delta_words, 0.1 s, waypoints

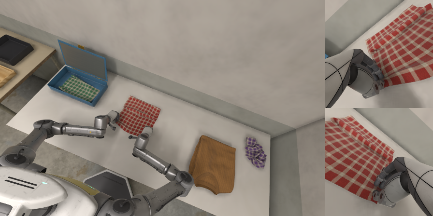R 28 1166 383, 0 100 2, 36 -2 93, 12, tips 17 41 132, 24 67 134, 6 70 134, -11 68 131. L -211 1166 486, 1 100 1, -36 2 -93, 2, tips 18 -47 130, 24 -63 133, 6 -67 133, -11 -67 131. Base. Camera 1982, 12 87 47, 99 -14 0

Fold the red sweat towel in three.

R away 1 tipaway 0 close 12t500512497i499492498m500494499r500496500 L away 1 tipaway 0 close 1t499494498i499506499m500504500r500504500 B500500499
